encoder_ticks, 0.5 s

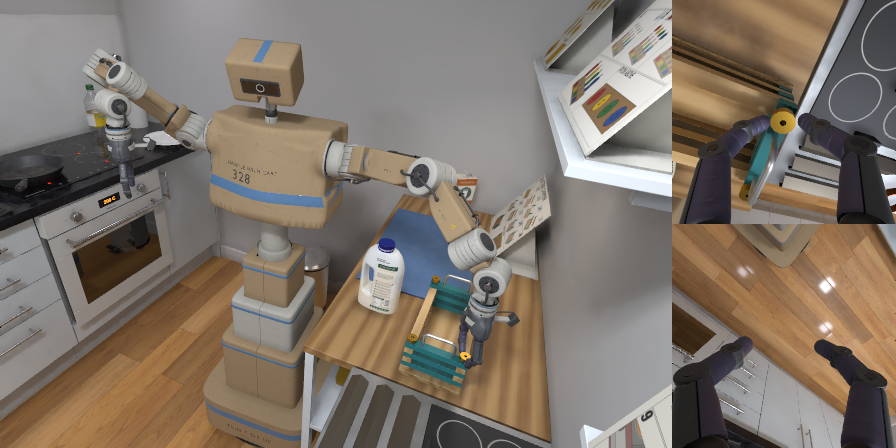R joints 151 46 -117 124 -84 42 123, 294 -311 332, 1 0 -100, 80 61 0, 62, tips 0 -40 146, 0 39 147. L joints -60 128 -2 52 -33 51 -57, 354 679 130, 0 0 -100, 95 32 0, 28, tips 0 22 146, 0 -22 147. Torso joints 536. Base. Camera 1076 544 837, -83 -24 -50, -32 94 7
3764,2566,711,3459,1093,2531,3451,62,0,-40,146,0,39,147,1364,3509,2022,2644,1671,2632,1397,28,0,22,146,0,-22,147,536,0,0,2048

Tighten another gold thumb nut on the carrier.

3764,2566,711,3459,1093,2531,3451,62,0,-40,146,0,39,147,1352,3503,2056,2628,1627,2629,1505,7,0,18,146,0,-16,147,536,0,0,2048
